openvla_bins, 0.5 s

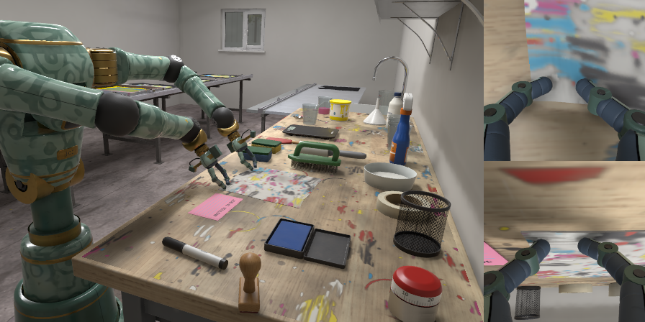R -44 60 927, 56 82 6, 30 -28 91, 17, tips 0 -14 97, 0 13 97. L 33 16 1069, 53 85 -3, -46 26 -85, 14, tips 0 13 96, 0 -13 96. Camera 355, 3 -95 -31

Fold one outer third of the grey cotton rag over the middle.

129 127 131 128 128 128 1 128 131 128 128 123 128 127 129 125 128 128 128 0 128 124 128 128 132 128
